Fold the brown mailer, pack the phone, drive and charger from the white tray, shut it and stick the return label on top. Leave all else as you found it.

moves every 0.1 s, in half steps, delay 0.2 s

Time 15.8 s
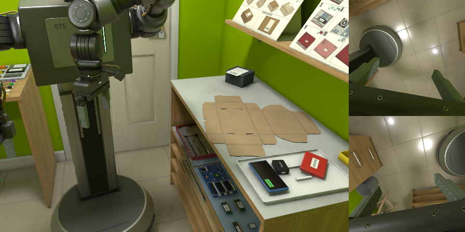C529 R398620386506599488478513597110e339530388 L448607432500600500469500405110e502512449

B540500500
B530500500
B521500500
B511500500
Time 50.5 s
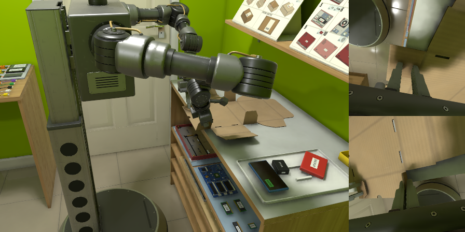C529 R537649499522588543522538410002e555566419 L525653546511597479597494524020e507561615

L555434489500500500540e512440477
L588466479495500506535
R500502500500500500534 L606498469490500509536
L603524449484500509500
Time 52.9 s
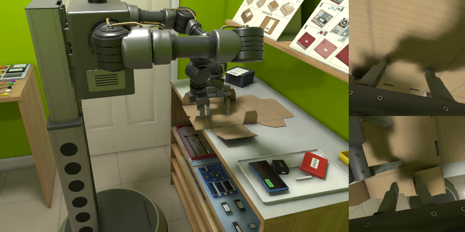C529 R531641519519594528523523405022e556551457 L554655530508594467597500524080e515565599

R430522465501506477485e444470656
R433558467502506479500e423512683
R448568474502504480500e412550666
R472548486e440544603
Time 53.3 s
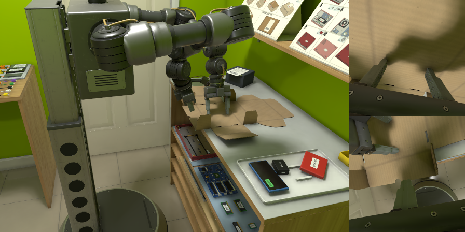C529 R520644513532590528523521405000e547546484 L554655530508594467597500524080e515565599

R490520495e474520544
hold
hold
hold
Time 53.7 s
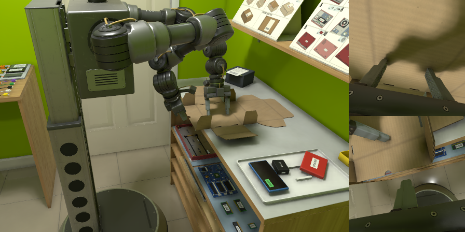C529 R516650512537588528523521405000e539552497 L554655530508594467597500524080e515565599

hold
hold
R506502498
hold
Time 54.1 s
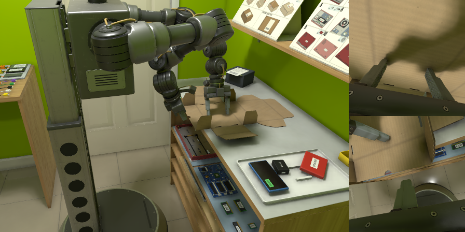C529 R516650512537588528523521405000e539551497 L554655530508594466597500524080e515565599

hold
hold
R511526501
R520550502
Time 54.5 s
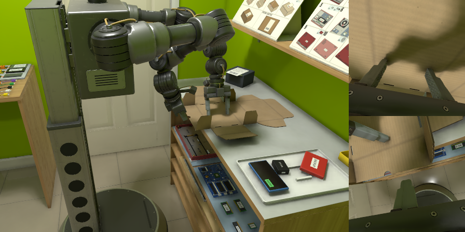C529 R516650511537589528523521405000e539552496 L554655530508594467597500524080e515565599

R526556502
R524544503
R524520503
R525498505
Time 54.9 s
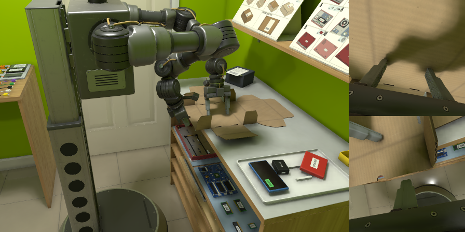C529 R520660512537589528523520405000e545561487 L554655530508594467597500524080e515565599

R521478506501498502500
R516466505499498504500
R528454508500498506500
R539450511499498509500
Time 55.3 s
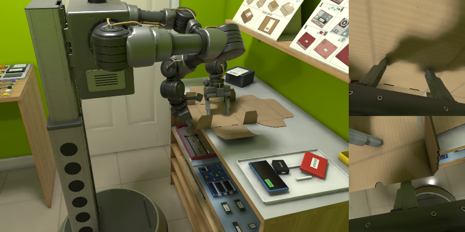C529 R523656512535589528524520405000e548558481 L554655530509594467597500524080e515565599

R553450515497498511500
R560454517496498514500
R562466516497498516500
R561472514498496513510e514470431
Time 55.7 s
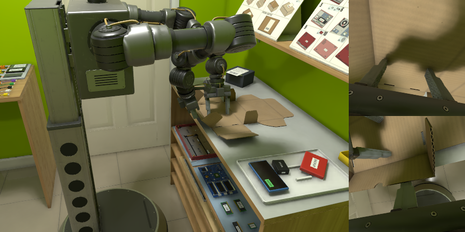C529 R530646514527593526523520405000e554548466 L554655530509594467597500524079e515565599

R547454504499498509507
R540432494499500504517
R565436488499500504500 L496524499
R603460487497498505516
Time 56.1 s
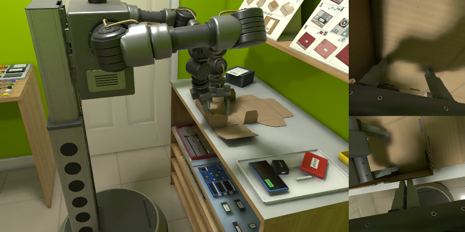C529 R539637515520595525524520405008e555540455 L554655530509594467597500524079e515565599

R627486490492498507500e503492455
R630504495486498509507e500496494
R631514503482500508500e498502534
R628520508479500507503
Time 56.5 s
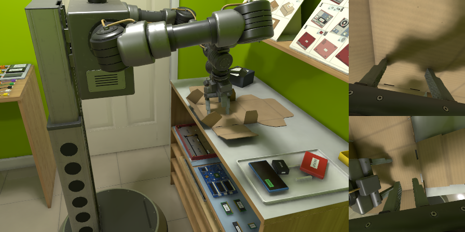C529 R561632513515597520524516404028e556537445 L554655530508594467597500524079e515565599

R626524507477498507500
R617530505477498507500
R586546507485500505500
R547562508492500500495
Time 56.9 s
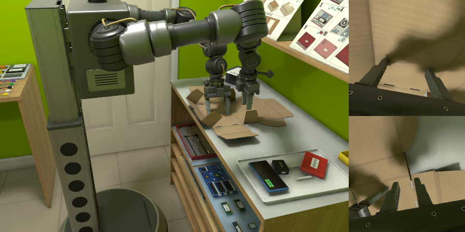C529 R586637514509599506524503403031e554541460 L554655530509594467597500524079e515565599

R519564507
R508550504499500498469
R503530503
hold
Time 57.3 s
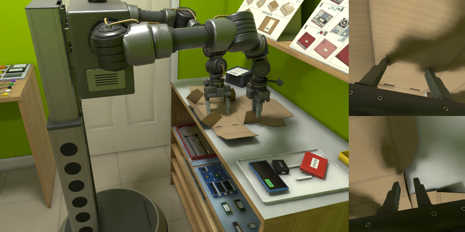C529 R592647515509600502524500403014e553550469 L554655530509594467597500524079e515565599

hold
hold
hold
R501502497497500499508
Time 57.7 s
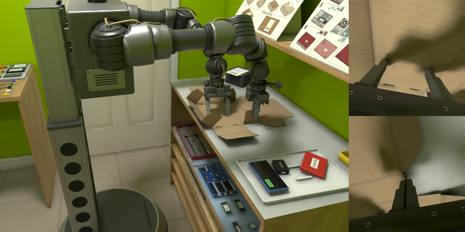C529 R592648516509600503524501403002e553551469 L554655530509594467597500524080e515565598

R499496498
R495492497499500496500
R488488495501500496500
R476480491502500493500
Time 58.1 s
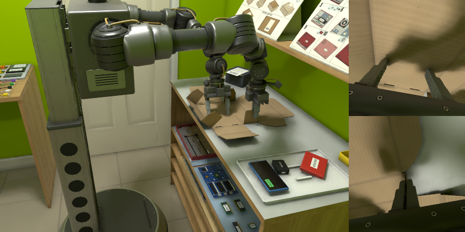C529 R591648516511599502524500403003e553550468 L554655530509594466597500524080e515565599

R465474488503500489500
R452476486504500486500
R443482486503498484500e504466465
R436492484503498484500
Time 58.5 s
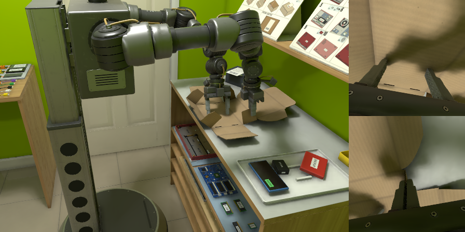C529 R585643513522597506523501403003e555545460 L554655530508594466597500523080e515565599

R433504485502498487500
R436518484502498487500
R443528486502498487500
R450536488503498489500
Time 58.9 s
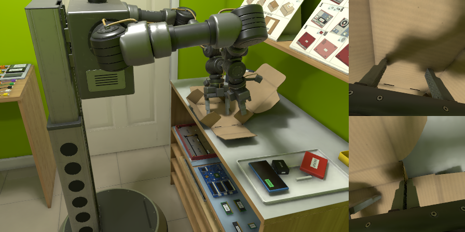C529 R575643511534594508523500403003e555542456 L554655530508594466597500523080e515565598

R459540490501500491500
R468540493502500493500
R477538495502500493500
R487528498
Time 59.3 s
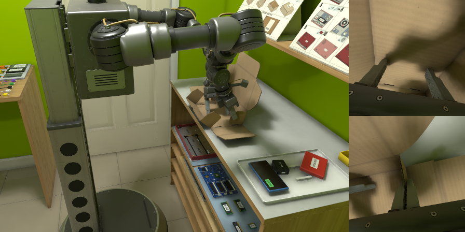C529 R567648509543590511524500403003e556546458 L554655530508594466597500523080e515565598

hold
hold
R497514499499498509500 L499496503
R498512501497498511500 L494468506504496501506
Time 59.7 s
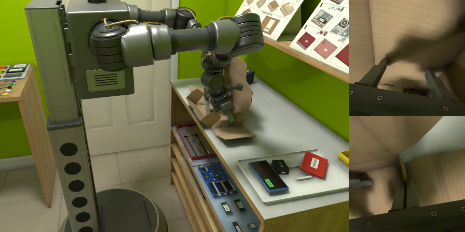C529 R565650509546588511524500403003e555548459 L554655530508594466597500523080e515565598

L462444525511498503500
R500510500499500504500e501506497 L427438548522500504511e491430532
R500510500e500504500 L404442568530500507500e489424533
L404452580532500509500e487428525
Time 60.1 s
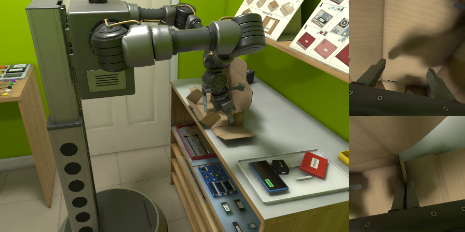C529 R565650508542590511524500403003e556548458 L547646534507596474597499524091e514557603

L418472601535502510500e485444526
L442494610535504510497e486462523
L488500583523504507500
L531498545
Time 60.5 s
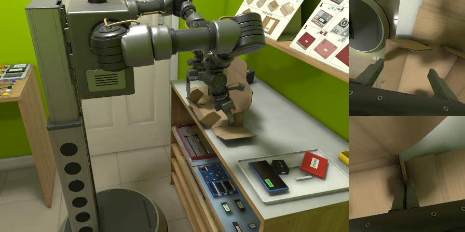C529 R565650509542590511524500403003e556547458 L531640553502600495597499523091e511546608

L557494520503502501493
L559496515503502501486
L557504516
L553516515502500499495
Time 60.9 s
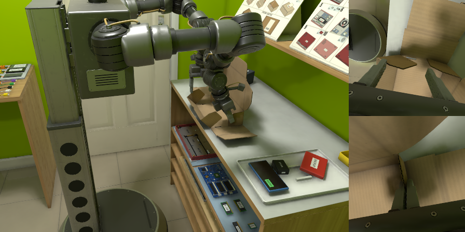C529 R565650508542590510524500403003e556547458 L538638559500600500598500521075e511544607

L540524513
L526528509
L512524505
hold
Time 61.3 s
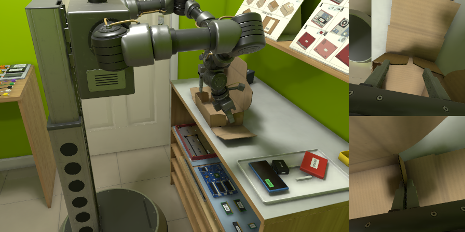C529 R565650508542590510524500403003e556547458 L547640561499600500598501521069e513545604

hold
hold
R500504500499500503515
R500492500499500503520
R495456497
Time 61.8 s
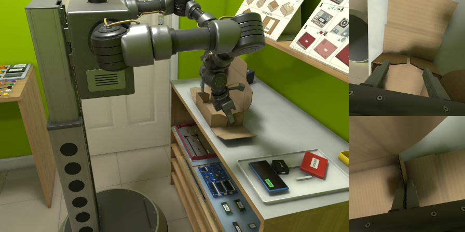C529 R565650508541590510524500403003e556547458 L547640561499600500598501521069e513546604

R493420490503500501500
R496420461506500505500
R505444429511500507496
R515478401516500510500e501484343
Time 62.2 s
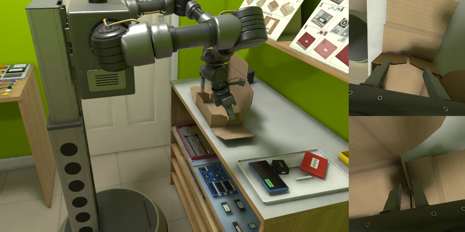C529 R564638505540591512524502403023e555538452 L547640562500600500598500521069e513546604

R521496387519500513493
R522504378519502513500
R522508382519502513500
R519534400518500511500
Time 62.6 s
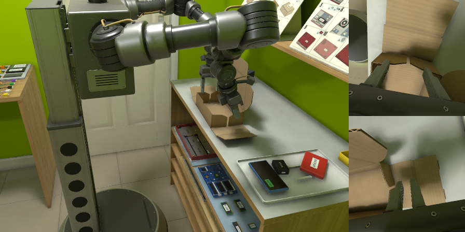C529 R567635487534592521524513404016e553538417 L548640561500600501598500521069e513546604

R516564424517500507500
R511584455514500506500e465586423
R504582486514500504503
R496548520514500504500
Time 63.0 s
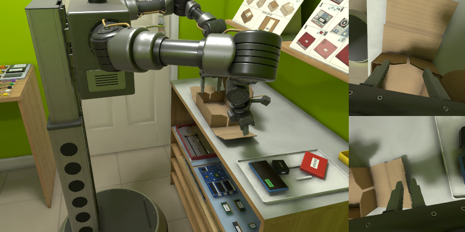C529 R570643468528590532522526406016e544551391 L547640561500600501598500521069e513546604

R490508547518500503519
R487476565532500507500
R481466573545500511520
R481472579557500514500
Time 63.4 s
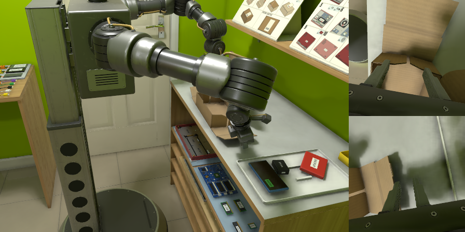C529 R569650472526587542521538410034e542559389 L548640561500600501598500521069e513545604

R479480593559498515510
R479484595543498510500e505544515
R481478592525498505500e523522539
R483476585504500501500
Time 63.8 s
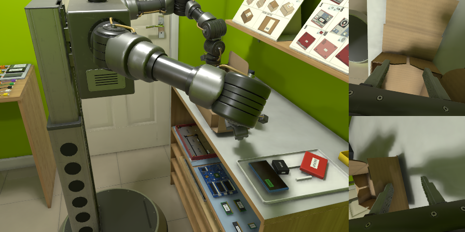C529 R565645490519566573516571431058e540568387 L547640561500600501598500521069e513546604

R487478579491502497504
R492486574483502493500
R496498566479504492494
R503516549462504487500
